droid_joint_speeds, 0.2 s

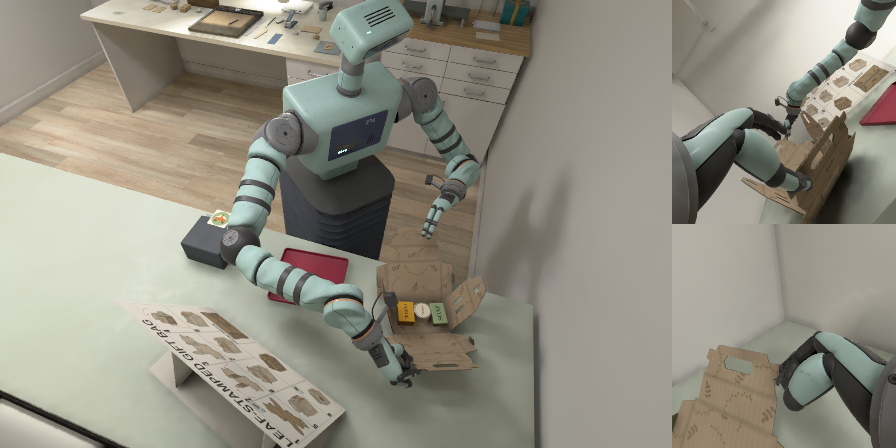R joints 61 57 -39 80 73 -49 93, 704 -238 124, 32 69 -64, 89 -46 -5, 0, tips 18 37 68, 14 40 105, 5 37 62. L joints 37 32 -24 128 68 -58 16, 453 0 151, 32 -58 -75, -37 65 -67, 64, tips 13 -1 104, 18 -78 105, 4 -78 105. Torso joints 212. Base. Camera 834 -521 872, -55 35 -76, 51 86 2

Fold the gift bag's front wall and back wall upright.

[0.06, 0.26, 0.04, 0.51, 0.42, -0.37, 0.25, 1.00, 0.000, 0.000, 0.000, 0.000, 0.000, 0.000, 0.000, 0.000, 0.000, 0.60, -0.14, -0.02, -0.45, 0.13, -0.16, 0.17, 0.21, 0.000, 0.000, 0.000, 0.000, 0.000, 0.000, 0.000, 0.000, 0.000, 0.003, 0.000, 0.000, 0.00]
